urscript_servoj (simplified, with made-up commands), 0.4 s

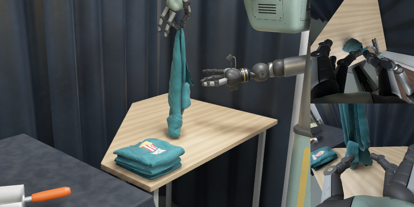R joints -37 12 -3 117 -31 2 91, 396 -79 973, 75 63 -20, 64 -77 0, 38, tips 0 -29 145, 23 103 129, 0 27 146, -23 102 129. L joints 98 39 -84 128 -70 -4 -109, 463 21 1212, 26 -41 -87, -38 -87 30, 0, tips 0 11 145, 23 -78 145, 0 -6 149, -23 -77 146. Torso joints 895. Base. Camera -479 1261 1353, 62 -73 -29, -76 -65 1
right: servoj([-0.6399, 0.2172, -0.0491, 2.0426, -0.5433, 0.0342, 1.5965])
right: rq_move(178)
right: set_thumb([0.000, -0.029, 0.145])
right: set_index([0.023, 0.103, 0.129])
right: set_middle([0.000, 0.027, 0.146])
right: set_ring([-0.023, 0.102, 0.129])
left: servoj([1.7156, 0.6789, -1.4638, 2.2404, -1.2248, -0.0640, -1.8978])
left: rq_move(255)
left: set_thumb([0.000, 0.011, 0.145])
left: set_index([0.023, -0.078, 0.145])
left: set_middle([0.000, -0.006, 0.149])
left: set_ring([-0.023, -0.077, 0.146])
set_torso([0.895])
set_base([0.000, 0.000, 0.0000])

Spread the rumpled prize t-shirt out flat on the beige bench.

right: servoj([-0.5108, 0.1540, -0.1240, 1.9597, -0.5185, -0.0443, 1.5623])
right: rq_move(177)
right: set_index([0.023, 0.103, 0.130])
right: set_ring([-0.023, 0.102, 0.130])
left: servoj([1.7148, 0.6821, -1.4622, 2.2451, -1.2224, -0.0653, -1.9024])
left: set_thumb([0.000, -0.004, 0.138])
left: set_index([0.023, -0.079, 0.145])
left: set_middle([0.000, 0.018, 0.135])
set_base([0.000, 0.000, -0.0002])
